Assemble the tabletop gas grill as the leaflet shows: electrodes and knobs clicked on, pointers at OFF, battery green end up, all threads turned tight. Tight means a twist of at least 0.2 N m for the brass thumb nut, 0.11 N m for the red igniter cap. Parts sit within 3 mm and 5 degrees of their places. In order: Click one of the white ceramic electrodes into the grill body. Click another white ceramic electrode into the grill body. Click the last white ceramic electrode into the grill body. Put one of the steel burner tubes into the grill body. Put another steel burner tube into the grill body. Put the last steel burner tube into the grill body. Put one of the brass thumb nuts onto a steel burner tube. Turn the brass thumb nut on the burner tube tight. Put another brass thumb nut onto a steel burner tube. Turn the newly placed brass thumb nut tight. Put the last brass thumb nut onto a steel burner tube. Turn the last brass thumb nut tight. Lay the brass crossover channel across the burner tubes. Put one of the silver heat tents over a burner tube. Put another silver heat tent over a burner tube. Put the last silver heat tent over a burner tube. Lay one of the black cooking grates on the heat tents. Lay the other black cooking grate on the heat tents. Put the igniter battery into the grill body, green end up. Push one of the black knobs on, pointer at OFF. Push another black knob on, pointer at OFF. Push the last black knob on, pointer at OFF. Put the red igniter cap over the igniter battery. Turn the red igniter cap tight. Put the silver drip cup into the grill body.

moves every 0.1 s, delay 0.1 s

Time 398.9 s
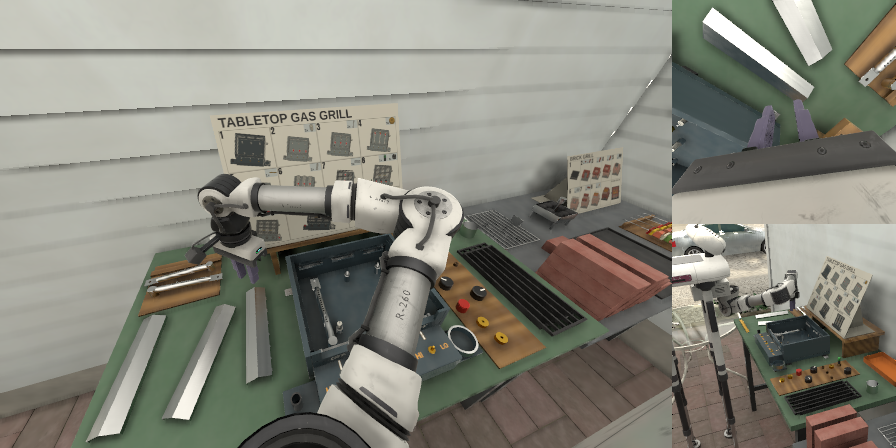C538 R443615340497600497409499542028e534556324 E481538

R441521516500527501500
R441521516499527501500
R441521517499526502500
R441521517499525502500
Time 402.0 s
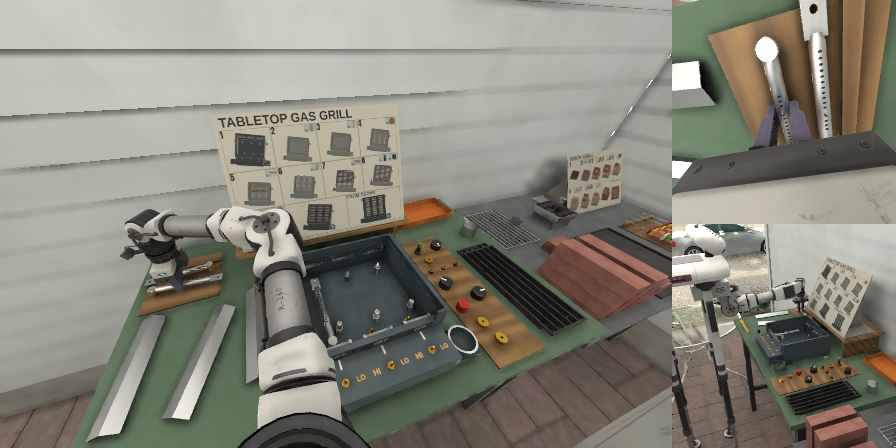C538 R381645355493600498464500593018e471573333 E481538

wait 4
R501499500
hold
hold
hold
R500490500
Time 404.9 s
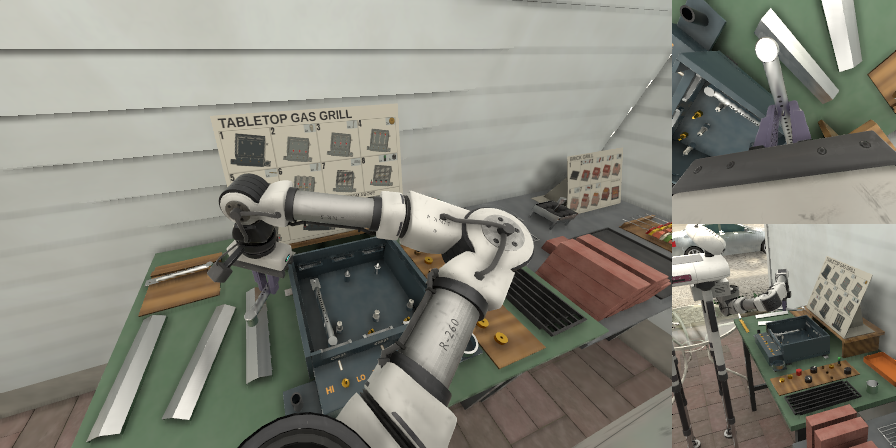C538 R467606327497600499402497521017e557559309 E481538

R564494511500480498500e536504453
R563499510500480499500e532495448
R562506510501480499500e528501450
R558518510501483499500e523518460
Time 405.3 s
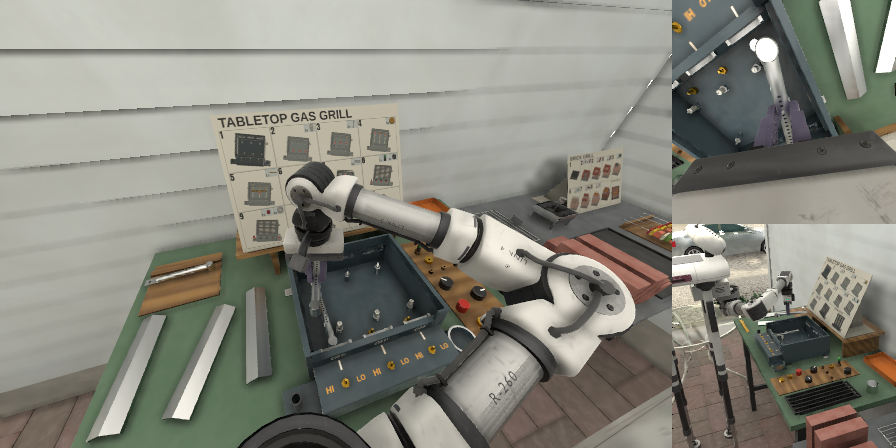C538 R493604331498600499400498491017e573561290 E481538

R551530509500486499500e519528468
R537540507500490499500e513530478
R523545504500493499500
R511539502500496499500
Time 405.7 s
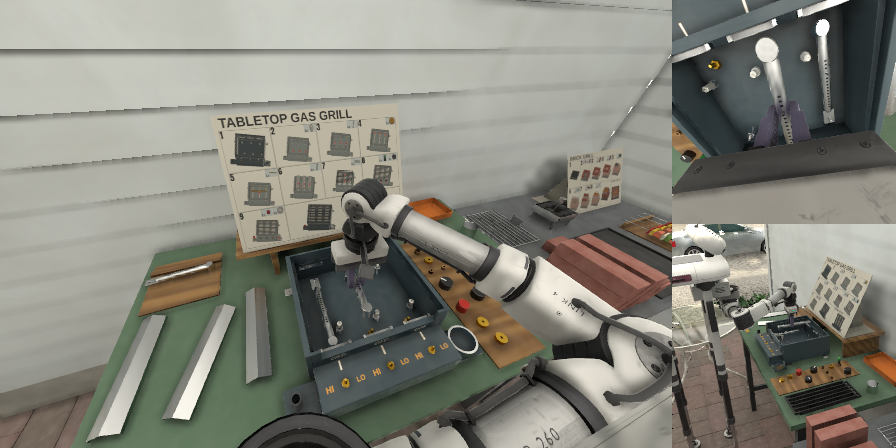C538 R514615335499600500404499471017e581571276 E481538

R505528501
R501515500
hold
hold
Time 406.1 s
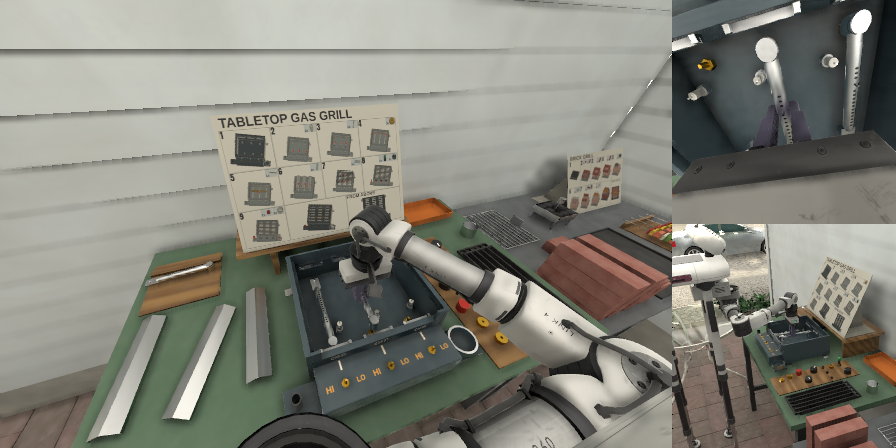C538 R517628336500600499405499467017e582578274 E481538

hold
hold
R500505499
R500511498501499500500
R500513499
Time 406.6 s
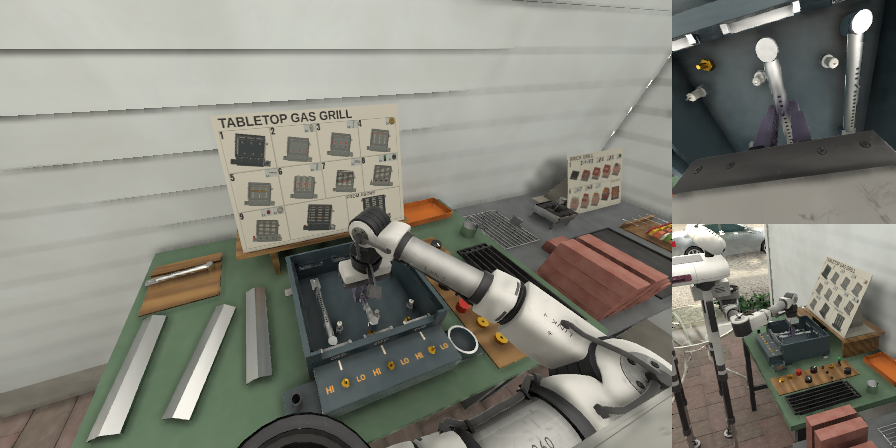C538 R517628336500600500405499468017e582578274 E481538

R500512499
R500512500
R500511500
R500507500
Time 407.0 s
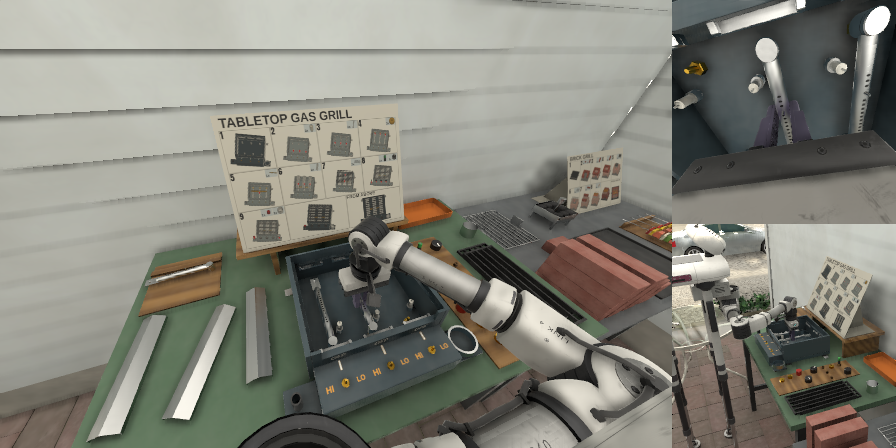C538 R517634335500600500406500467017e583581273 E481538

hold
hold
R500501500500500500511
R500500500
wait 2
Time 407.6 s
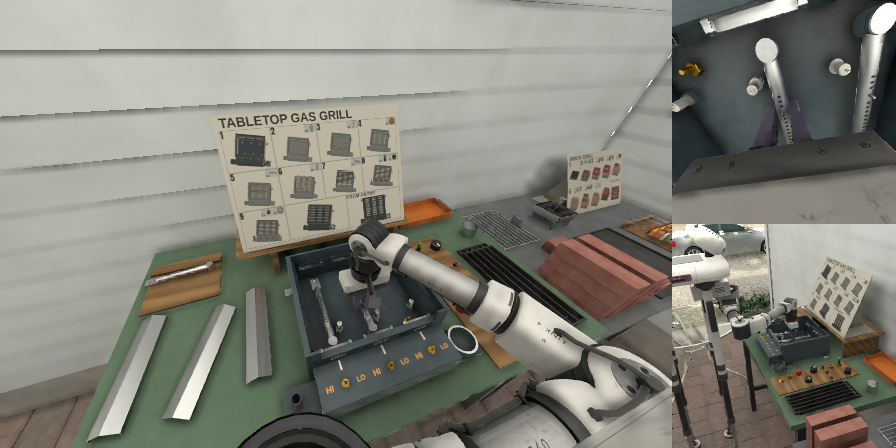C538 R517635336500600500406500467017e583582273 E481538

hold
hold
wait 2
R499490500
R498479500
